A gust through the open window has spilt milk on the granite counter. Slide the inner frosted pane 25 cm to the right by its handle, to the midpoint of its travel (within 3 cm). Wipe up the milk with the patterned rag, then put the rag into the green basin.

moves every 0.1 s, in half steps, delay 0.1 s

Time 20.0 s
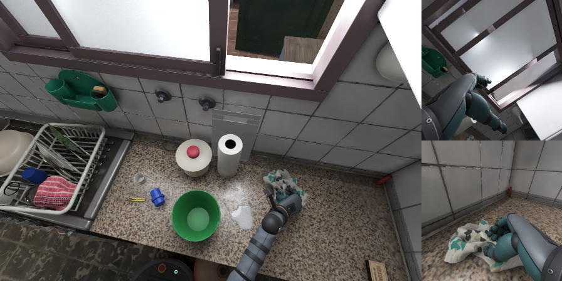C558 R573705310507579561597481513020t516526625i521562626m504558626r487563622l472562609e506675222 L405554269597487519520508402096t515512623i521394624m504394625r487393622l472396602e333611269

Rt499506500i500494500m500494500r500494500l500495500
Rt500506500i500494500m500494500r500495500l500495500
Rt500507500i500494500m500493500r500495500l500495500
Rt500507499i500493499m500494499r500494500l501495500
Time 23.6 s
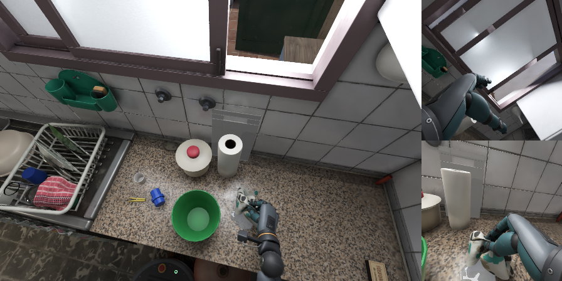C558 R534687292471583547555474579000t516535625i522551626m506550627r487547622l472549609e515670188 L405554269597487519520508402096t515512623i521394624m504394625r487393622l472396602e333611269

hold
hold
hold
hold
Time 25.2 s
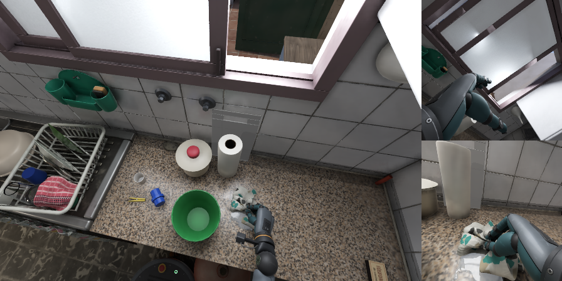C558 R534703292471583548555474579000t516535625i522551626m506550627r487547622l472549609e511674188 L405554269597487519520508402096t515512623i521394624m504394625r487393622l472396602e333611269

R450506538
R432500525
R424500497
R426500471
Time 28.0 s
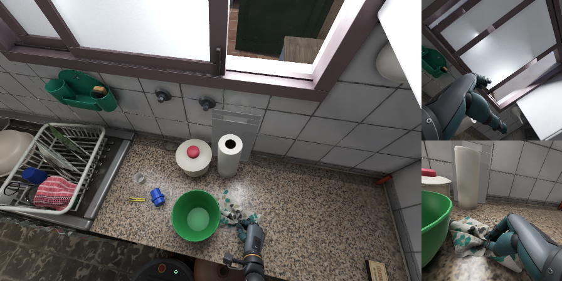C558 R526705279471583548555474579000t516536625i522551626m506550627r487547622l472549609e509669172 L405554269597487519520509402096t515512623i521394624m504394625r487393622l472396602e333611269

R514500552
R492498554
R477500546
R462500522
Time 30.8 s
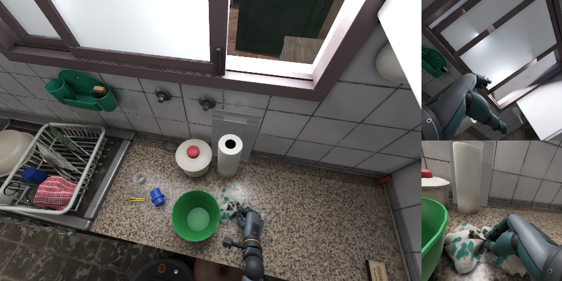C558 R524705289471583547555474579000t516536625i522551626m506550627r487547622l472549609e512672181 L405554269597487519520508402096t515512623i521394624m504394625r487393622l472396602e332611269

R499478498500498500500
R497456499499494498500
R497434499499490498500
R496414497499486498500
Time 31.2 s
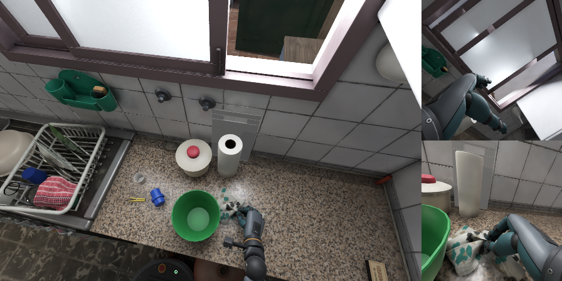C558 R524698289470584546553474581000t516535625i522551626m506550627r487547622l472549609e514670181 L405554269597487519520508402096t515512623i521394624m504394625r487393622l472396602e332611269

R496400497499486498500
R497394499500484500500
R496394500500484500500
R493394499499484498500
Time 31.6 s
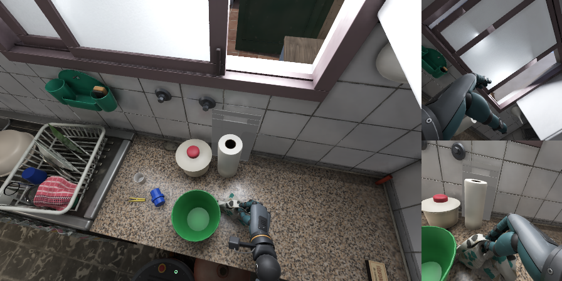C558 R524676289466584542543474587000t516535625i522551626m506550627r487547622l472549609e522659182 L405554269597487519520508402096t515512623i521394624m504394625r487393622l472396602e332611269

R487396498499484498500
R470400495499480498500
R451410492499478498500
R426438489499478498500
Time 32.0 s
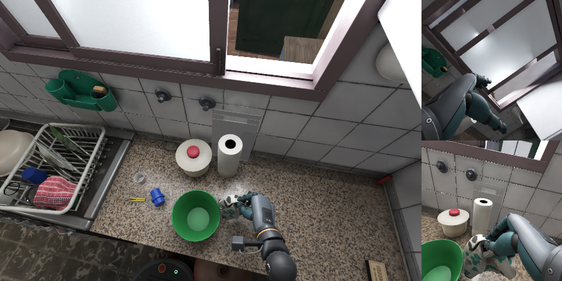C558 R519654288462585536530474592000t517536625i522551626m506549627r487547622l472549609e529647186 L405554269597487519520508402096t515512623i521394624m504394625r487393622l472396602e332611269

R408464488499478498500
R399488488499480498500
R398502486499482498500
R404508485499484498500
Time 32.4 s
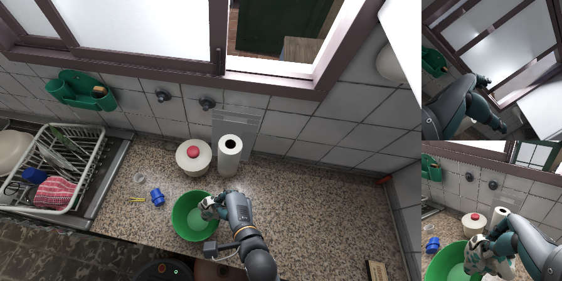C558 R499648286458586529515475596000t517536625i522551626m506549627r487547622l472549609e532639189 L405554269597487519520508402096t515512623i521394624m504394625r487393622l472396602e332611269

R416508488500486500500
R436506491500488500500
R455504492500492500500
R477502494
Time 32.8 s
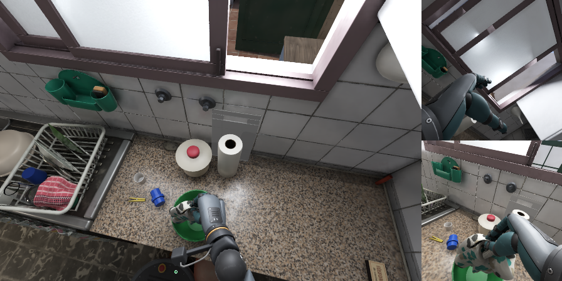C558 R482650284457587524505476597000t517536625i522551626m506549626r487547622l472549609e534628190 L405554269597487519520508402096t515512623i521394624m504394625r487393622l472396602e332611269

hold
hold
R501500497500498500500
hold
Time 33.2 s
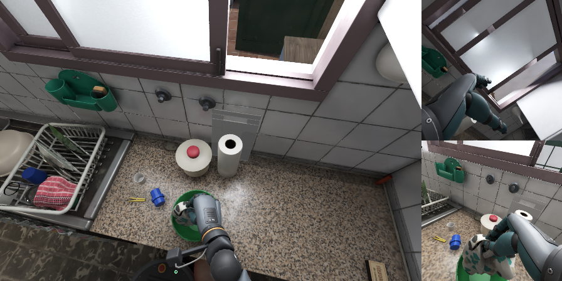C558 R480650283456587524505476597000t517536625i522551626m506549626r487547622l472549609e534623190 L405554269597487519520508402096t515512623i521394624m504394625r487393622l472396602e333611269

hold
R498498496
hold
hold
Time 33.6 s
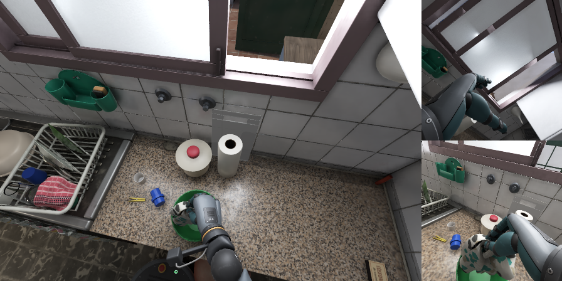C558 R480650283456587523504476597000t517536625i522551626m506549626r487547622l472549609e534622190 L405554269597487519520508402096t515512623i521394624m504394625r487393622l472396602e333611269

hold
hold
hold
hold
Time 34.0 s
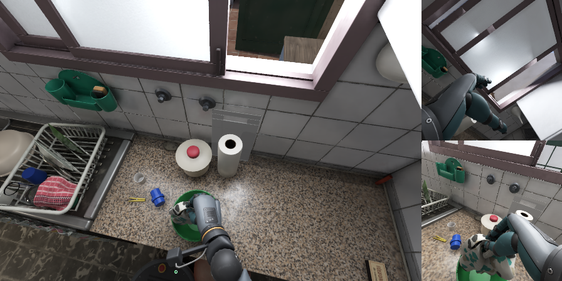C558 R480650283456587523504476597000t517536625i522551626m506549626r487547622l472549609e534622190 L405554269597487519520508402096t515512623i521394624m504394625r487393622l472396602e332611269

hold
hold
hold
hold
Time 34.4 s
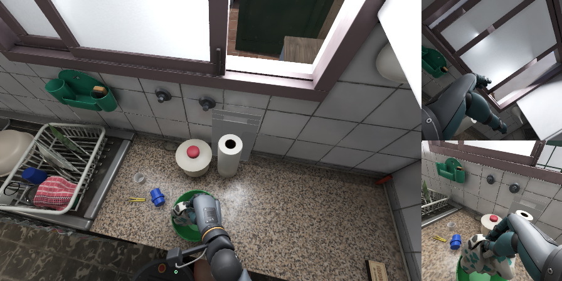C558 R480650283456587523504476597000t517536625i522551626m506549626r487547622l472549609e534622190 L405554269597487519520508402096t515512623i521394624m504394625r487393622l472396602e332611269

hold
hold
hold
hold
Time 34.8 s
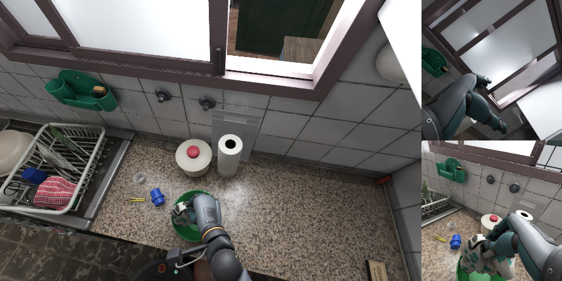C558 R480650283456587523504476597000t517536625i522551626m506549626r487547622l472549609e534622190 L405554269597487519520508402096t515512623i521394624m504394625r487393622l472396602e332611269

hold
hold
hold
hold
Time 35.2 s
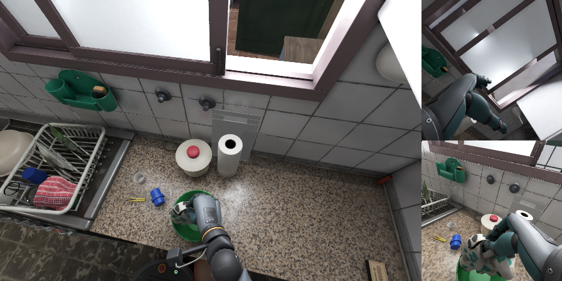C558 R480650283456587523504476597000t517536625i522551626m506549626r487547622l472549609e534622190 L405554269597487519520508402096t515512623i521394624m504394625r487393622l472396602e332611269

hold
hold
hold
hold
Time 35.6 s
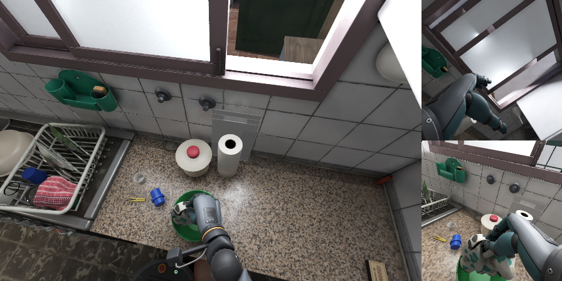C558 R480650283456587523504476597000t517536625i522551626m506549626r487547622l472549609e534622190 L405554269597487519520508402096t515512623i521394624m504394625r487393622l472396602e332611269

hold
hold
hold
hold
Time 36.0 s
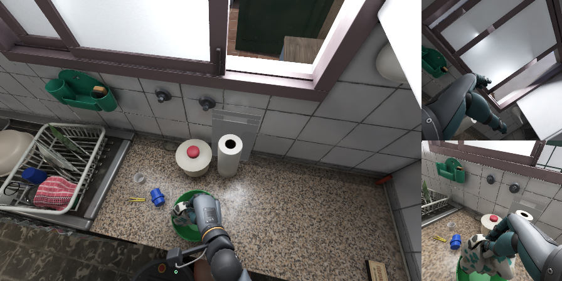C558 R480650283456587523504476597000t517536625i522551626m506549626r487547622l472549609e534622190 L405554269597487519520508402096t515512623i521394624m504394625r487393622l472396602e332611269

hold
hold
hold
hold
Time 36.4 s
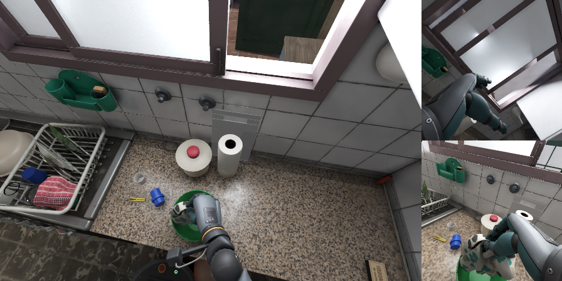C558 R480650283456587523504476597000t517536625i522551626m506549626r487547622l472549609e534622190 L405554269597487519520508402096t515512623i521394624m504394625r487393622l472396602e332611269

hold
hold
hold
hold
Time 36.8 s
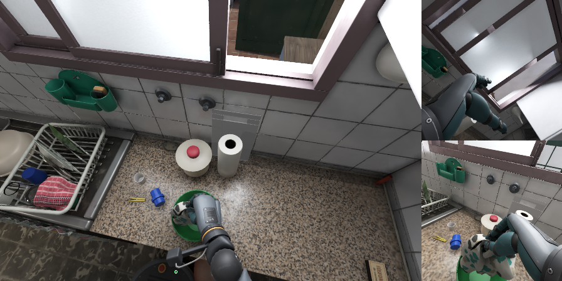C558 R480650283456587523504476597000t517536625i522551626m506549626r487547622l472549609e534622190 L405554269597487519520508402096t515512623i521394624m504394625r487393622l472396602e332611269

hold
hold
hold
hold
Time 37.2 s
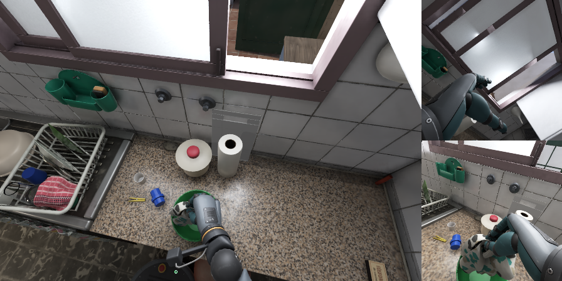C558 R480650283456587523504476597000t517536625i522551626m506549626r487547622l472549609e534622190 L405554269597487519520508402096t515512623i521394624m504394625r487393622l472396602e332611269

R501508497
R501518497
R499532498
R500544500
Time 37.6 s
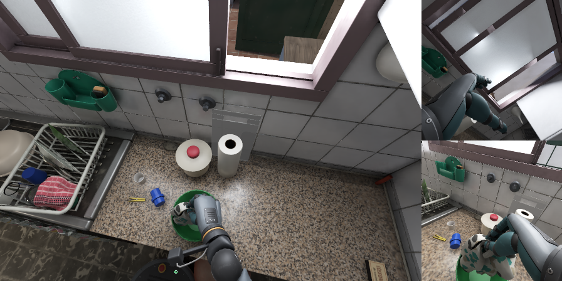C558 R480653283456587524504476597000t517536625i522551626m506549626r487547622l472549609e534623190 L405554269597487519520508402096t515512623i521394624m504394625r487393622l472396602e332611269

R501554502
R501558502500502500500
R499558498
R499554498
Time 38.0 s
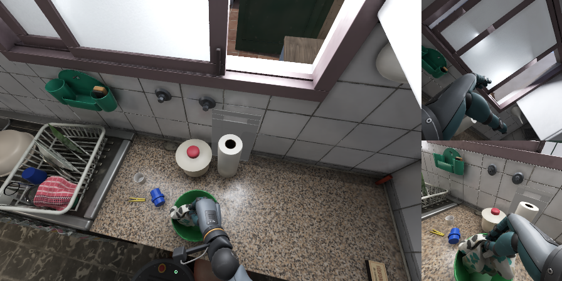C558 R481665284456587524504476597000t517536625i522551626m506549626r487547622l472549609e534619192 L405554269597487519520508402096t515512623i521394624m504394625r487393622l472396602e333611269

R501552497
R500550496
R500542496
R499532498
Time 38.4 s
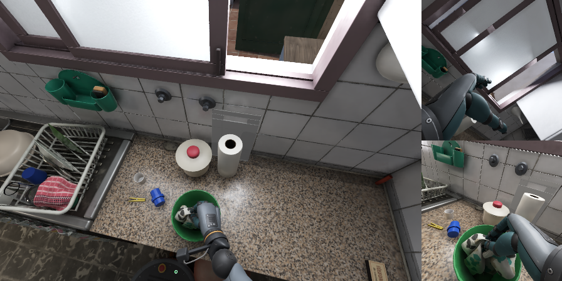C558 R480677284456587524504476597000t517536625i522551626m506549626r487547622l472549609e535619195 L405554269597487519520508402096t515512623i521394624m504394625r487393622l472396602e332611269

R499518498
R499506498500498500500
hold
hold
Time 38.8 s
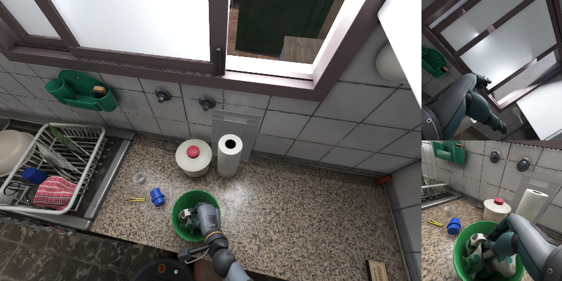C558 R480680284456587523504476597000t517536625i522551626m506549626r487547622l472549609e535620197 L405554269597487519520508402096t515512623i521394624m504394625r487393622l472396602e332611269

hold
hold
R501498497
hold
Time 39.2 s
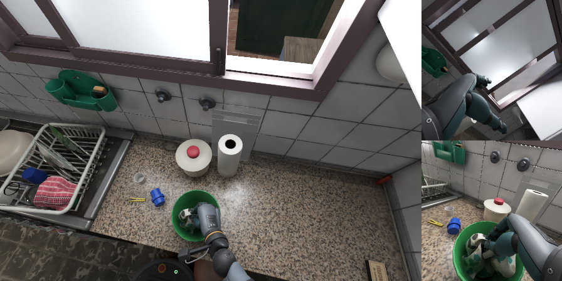C558 R480680284456587523504476597000t517536625i522551626m506549626r487547622l472549609e535620197 L405554269597487519520508402096t515512623i521394624m504394625r487393622l472396602e332611269

R501498497
hold
hold
hold
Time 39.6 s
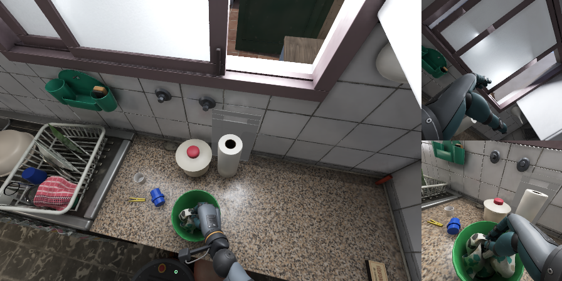C558 R481680284456587523504476597000t517536625i522551626m506549626r487547622l472549609e535620197 L405554269597487519520508402096t515512623i521394624m504394625r487393622l472396602e332611269

R499498498
Rt503539480m500487493l500501500
R499496498t501524489i499492496m499500497r499510502l496510502
R499494498t499492500i500519502m499524501r498528503l496528503
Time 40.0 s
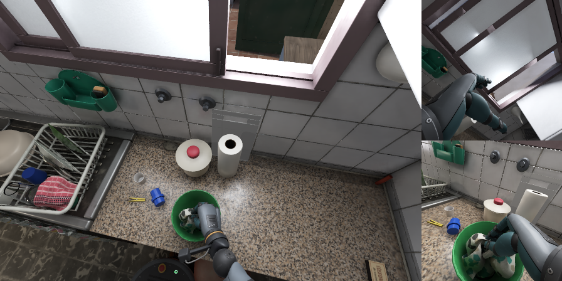C558 R481680284456587523504476597000t516536625i522551626m503549626r487547622l472549609e535620197 L405554269597487519520508402096t515512623i521394624m504394625r487393622l472396602e332611269

R499492498t499469500i500538501m501537502r499539500l501533501
R498494496t499461500i499538499m501537499r501533498l502529498
R500492496t499472499i499523497m501521497r502518497
R501490497i499508498r502508498l502509497
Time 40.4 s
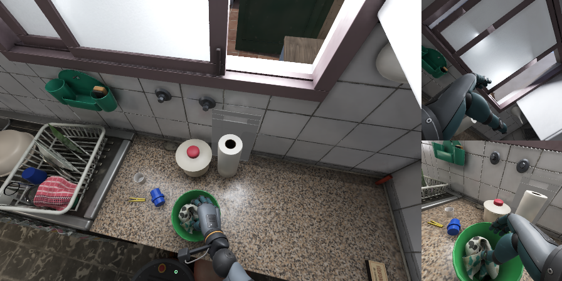C558 R481679284456587523504476597064t516508625i521587627m504586627r486587623l471584611e535619197 L405554269597487519520508402096t515512623i521394624m504394625r487393622l472396602e332611269

R499484498m500502499l501507498
R499478498l501506498
R499464498e500496487
R501452497500502500500i500499500e499498480
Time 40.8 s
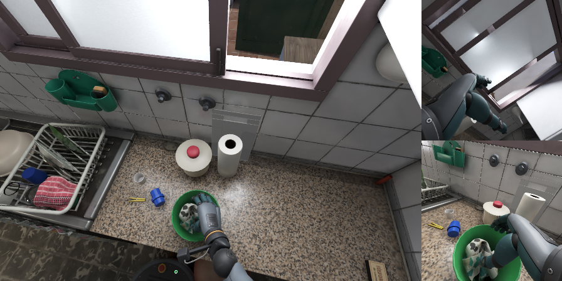C558 R481675284456587523504476597074t515502624i521591626m504590625r488591621l472592608e535618196 L405554269597487519520508402096t515512623i521394624m504394625r487393622l472396602e332611269

R506444494e497530472
R510438493e495576464
R517438482e489604470
R528438472
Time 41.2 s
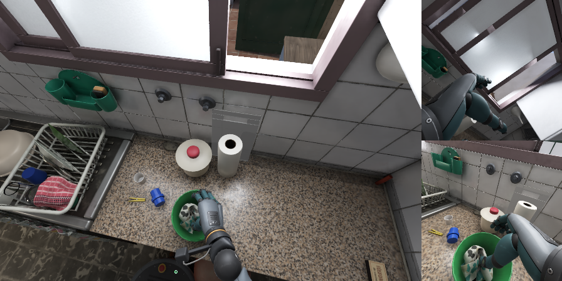C558 R482662284456587524505476597074t515502624i521591626m504591625r488591621l472593608e534627190 L405554269597487519520509402096t515512623i521394624m504394625r487393622l472396602e332611269

R546442462
R556444457
R555450455
R549456460
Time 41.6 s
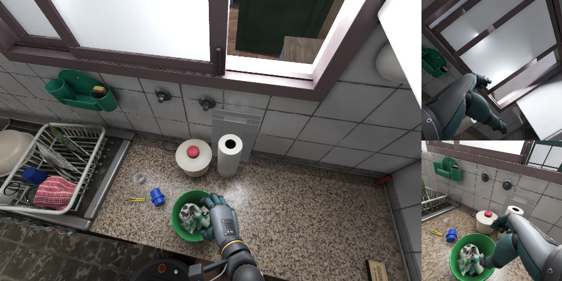C558 R493649275456586524505475597074t515502624i521590626m504591625r488591621l472593608e530645184 L405554269597487519520509402096t515512623i521394624m504394625r487393622l472396602e332611268

R539464470
R530474480
R515486490
R504496495
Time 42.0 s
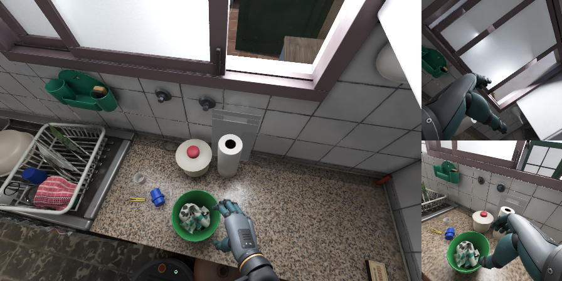C558 R500642270456586524505476597074t515502624i521590626m504591625r488591621l472593608e528649183 L405554269597487519520509402096t515512623i521394624m504394625r487393622l472396602e332611268

hold
hold
hold
hold
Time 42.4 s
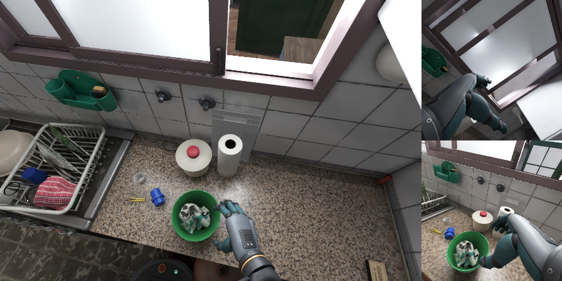C558 R501642270456587524505476597074t515502624i521590626m504591625r488591621l472593608e528649183 L405554269597487519520508402096t515512623i521394624m504394625r487393622l472396602e332611268

R497500499
hold
hold
hold
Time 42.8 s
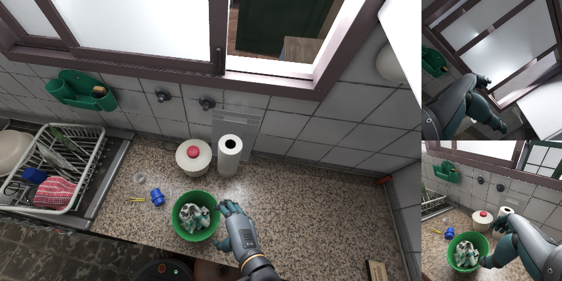C558 R501643270456587524505476597074t515502624i521590626m504591625r488591621l472593608e528649183 L405554269597487519520508402096t515512623i521394624m504394625r487393622l472396602e332611268

hold
hold
hold
hold
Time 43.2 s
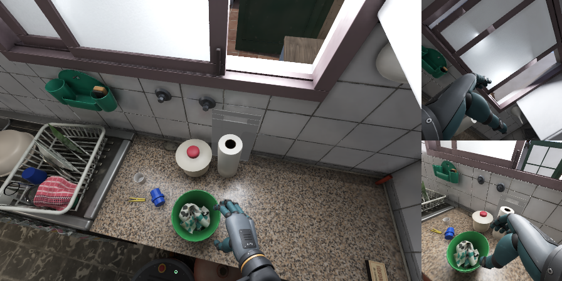C558 R501643270456587524505476597074t515502624i521590626m504591625r488591621l472593608e528649183 L405554269597487519520508402096t515512623i521394624m504394625r487393622l472396602e332611268

hold
hold
hold
hold
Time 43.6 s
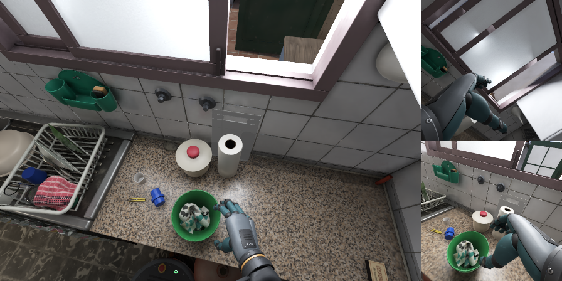C558 R501643270456587524505476597074t515502624i521590626m504591625r488591621l472593608e528649183 L405554269597487519520508402096t515512623i521394624m504394625r487393622l472396602e332611268

hold
hold
hold
hold
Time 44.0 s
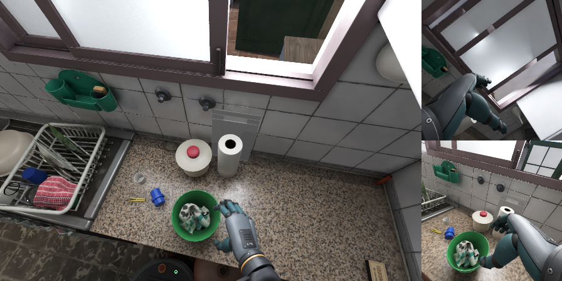C558 R501643270456587524505476597074t515502624i521590626m504591625r488591621l472593608e528649183 L405554269597487519520508402096t515512623i521394624m504394625r487393622l472396602e332611268

done
